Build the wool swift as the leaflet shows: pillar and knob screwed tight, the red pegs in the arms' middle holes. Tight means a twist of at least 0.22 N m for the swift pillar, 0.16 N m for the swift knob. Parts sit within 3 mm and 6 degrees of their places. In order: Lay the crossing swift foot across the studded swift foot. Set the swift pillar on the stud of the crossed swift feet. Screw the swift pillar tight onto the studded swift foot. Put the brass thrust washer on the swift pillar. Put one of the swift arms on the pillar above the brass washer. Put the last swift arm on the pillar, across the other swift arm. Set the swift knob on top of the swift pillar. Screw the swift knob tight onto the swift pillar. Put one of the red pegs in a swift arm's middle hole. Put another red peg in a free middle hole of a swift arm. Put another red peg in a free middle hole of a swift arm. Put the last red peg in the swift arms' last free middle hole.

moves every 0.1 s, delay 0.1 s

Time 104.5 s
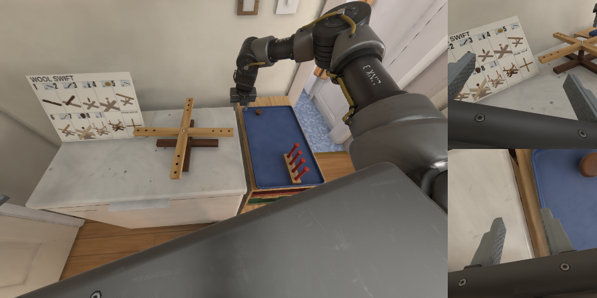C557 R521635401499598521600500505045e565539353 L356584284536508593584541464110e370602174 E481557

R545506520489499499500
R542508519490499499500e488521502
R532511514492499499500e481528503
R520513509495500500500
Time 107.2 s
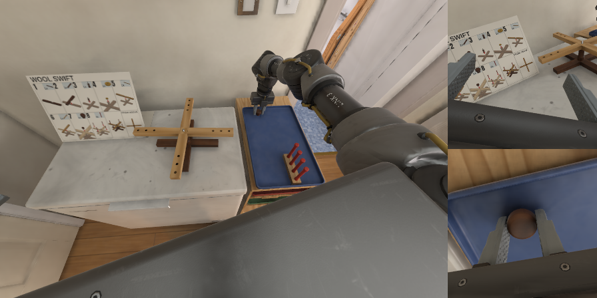C557 R546654412500600500600500507032e555561353 L356584284536508593584541464110e370602174 E481557

R496474498
R483471490
R468477480
R458482476
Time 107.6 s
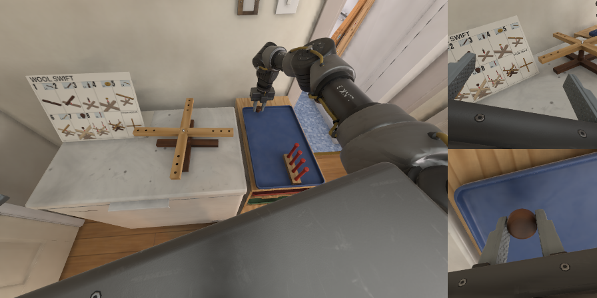C557 R543646410500600501600500507032e559554354 L356584284536508593584541464110e370602174 E481557

R455485475
R453486474
R453487474
R454487474
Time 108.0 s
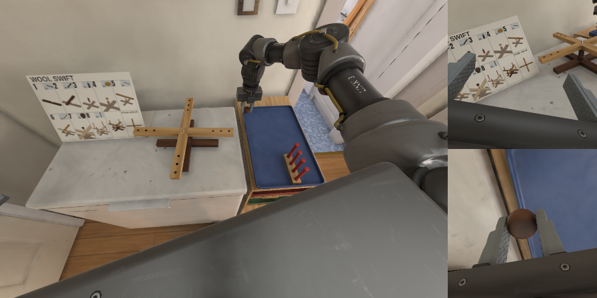C557 R524639400500600501600500507032e559547354 L356584284536508593584541464110e370602174 E481557

R454486474
R454486474e473489497
R453487474e468485496
R454487474e468486495
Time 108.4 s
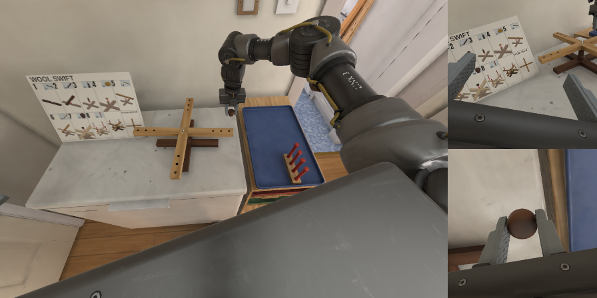C557 R504633389500600501600500507032e550543353 L356583284536508593584541464110e369602174 E481557

R454486474
R455487474e466490492
R455487475e462486489
R454487474
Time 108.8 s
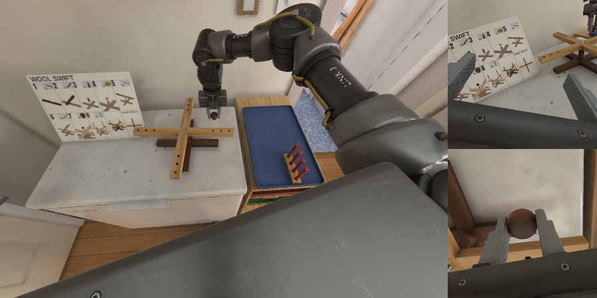C557 R484627378500600501600500507032e536538351 L356584284536508593584541464110e370602174 E481557

R454486474
R454487474e459492482
R456490476e459490479
R467498482e468497483
